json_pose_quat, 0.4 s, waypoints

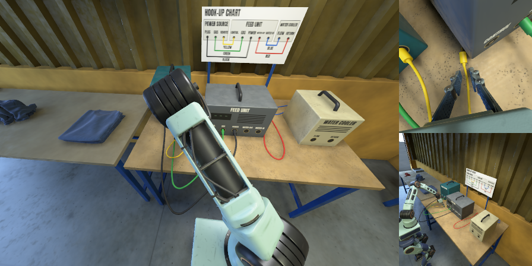R 588 214 24, 35 -12 -93, -32 -95 0, 24. Base. Camera -1 143 663, 69 7 -72, 10 -100 0
{"arm": {"position": [0.588, 0.214, 0.024], "rotation": [0.032, 0.969, -0.160, 0.187], "gripper": 0.024}, "base": [0.000, 0.000, 0.000]}

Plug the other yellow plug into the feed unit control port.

{"arm": {"position": [0.589, 0.213, 0.023], "rotation": [0.032, 0.969, -0.160, 0.186], "gripper": 0.000}}
